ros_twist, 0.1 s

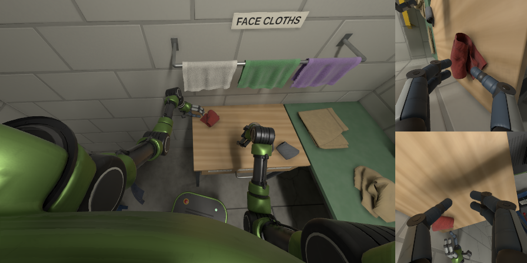R 513 -142 916, 8 21 -97, -98 21 -3, 33, tips 0 -25 145, 12 25 146, -12 24 146. L 665 137 866, 9 -87 -49, 2 49 -87, 35, tips 0 27 145, 12 -26 147, -12 -26 146. Base. Head 14 60. Camera 99 16 1637, 48 12 -87, 24 -97 0

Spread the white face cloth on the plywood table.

right_twist: {linear: {x: 0.001, y: 0.012, z: 0.021}, angular: {x: 0.56, y: 0.06, z: -0.24}}
right_gripper: {position: 0.036}
right_thumb: {thumb_x: 0.000, thumb_y: 0.000, thumb_z: 0.000}
right_index: {index_x: 0.000, index_y: 0.000, index_z: 0.000}
right_middle: {middle_x: 0.000, middle_y: 0.000, middle_z: 0.000}
left_twist: {linear: {x: -0.036, y: 0.011, z: 0.041}, angular: {x: -0.18, y: -0.10, z: 0.16}}
left_gripper: {position: 0.035}
left_thumb: {thumb_x: 0.000, thumb_y: 0.000, thumb_z: 0.000}
left_index: {index_x: 0.000, index_y: 0.000, index_z: 0.000}
left_middle: {middle_x: 0.000, middle_y: 0.000, middle_z: 0.000}
cmd_vel: {linear: {x: 0.000, y: 0.000}, angular: {z: 0.00}}
head: {pan: 0.00, tilt: 0.00}
